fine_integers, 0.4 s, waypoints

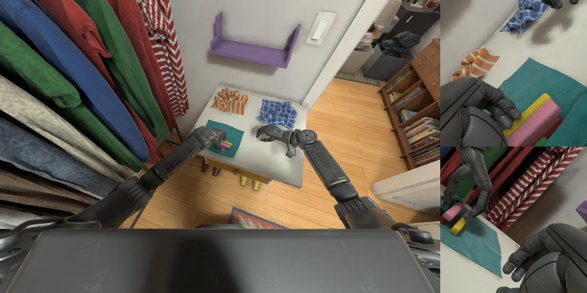R 547 -182 878, 28 41 -87, 49 72 50, 14, tips 12 26 104, 18 53 106, 4 53 105, -10 53 102, -23 55 92. L 532 12 851, 8 -5 -100, -87 49 -9, 34, tips 13 -17 104, 18 -64 105, 3 -62 105, -11 -62 102, -24 -63 93. Base. Head 0 57. Camera 124 26 1457, 54 -1 -84, 0 -100 2
54726,-18159,87750,8533,27701,7386,1437,1243,2574,10443,1764,5276,10557,368,5266,10534,-1033,5336,10244,-2344,5493,9182,53245,1206,85142,-15547,26726,-1267,3370,1294,-1661,10437,1788,-6403,10545,311,-6180,10488,-1052,-6162,10218,-2442,-6332,9255,0,0,0,11,9998

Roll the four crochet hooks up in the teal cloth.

54704,-18165,87748,8532,27700,7386,1427,1241,2580,10442,1765,5261,10553,365,5292,10576,-1087,5294,10220,-2359,5489,9202,53119,1208,85339,-15344,26360,-2282,4527,1284,-988,10429,1789,-6777,10537,310,-6701,10483,-1050,-6751,10223,-2363,-6964,9175,-16,20,3,13,9992
